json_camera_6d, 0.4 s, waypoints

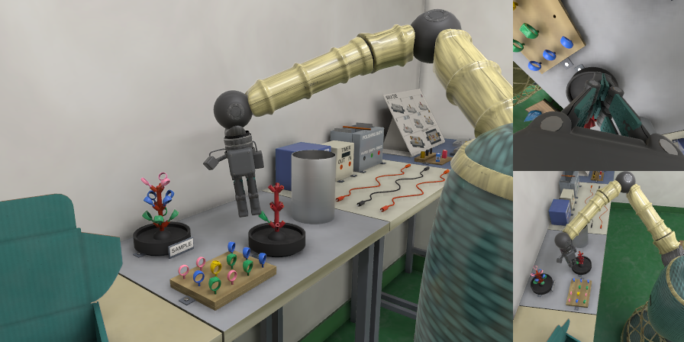R -17 87 1009, 15 96 24, -4 -23 97, 0. Camera 1261, -2 -97 -26
{"arm": {"position": [-0.017, 0.087, 1.009], "rotation": [-0.988, 0.152, -0.002, -0.038, -0.232, 0.972], "gripper": 0.000}}

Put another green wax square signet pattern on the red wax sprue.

{"arm": {"position": [-0.040, 0.072, 0.969], "rotation": [-0.992, -0.058, 0.112, 0.123, -0.246, 0.962], "gripper": 0.028}}
